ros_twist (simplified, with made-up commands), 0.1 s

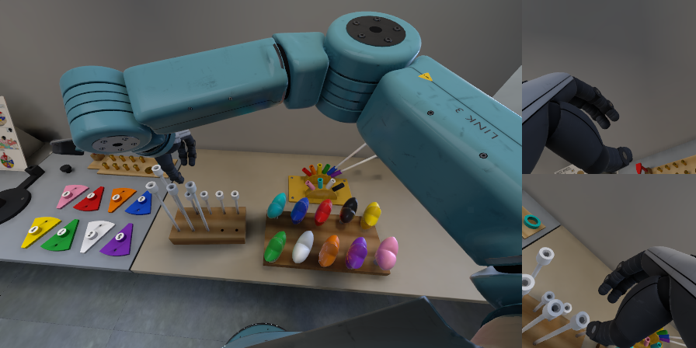R 445 77 319, 0 0 -100, 95 -30 0, 35, tips 15 22 124, 24 72 126, 7 72 126. L 508 300 655, 35 0 -94, -94 0 -35, 36, tips 15 -21 124, 24 -72 125, 7 -72 125. Base. Head -13 48. Camera 125 -18 625, 65 -15 -74, -23 -97 0

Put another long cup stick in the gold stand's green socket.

right_twist: {linear: {x: 0.003, y: -0.003, z: -0.081}, angular: {x: 0.00, y: 0.00, z: 0.00}}
right_gripper: {position: 0.036}
right_thumb: {thumb_x: 0.000, thumb_y: 0.000, thumb_z: 0.000}
right_index: {index_x: 0.000, index_y: 0.000, index_z: 0.000}
right_middle: {middle_x: 0.000, middle_y: 0.000, middle_z: 0.000}
left_twist: {linear: {x: 0.000, y: 0.000, z: 0.000}, angular: {x: 0.00, y: 0.00, z: 0.00}}
left_gripper: {position: 0.035}
left_thumb: {thumb_x: 0.000, thumb_y: 0.000, thumb_z: 0.000}
left_index: {index_x: 0.000, index_y: 0.000, index_z: 0.000}
left_middle: {middle_x: 0.000, middle_y: 0.000, middle_z: 0.000}
cmd_vel: {linear: {x: 0.000, y: 0.000}, angular: {z: 0.00}}
head: {pan: 0.00, tilt: 0.00}
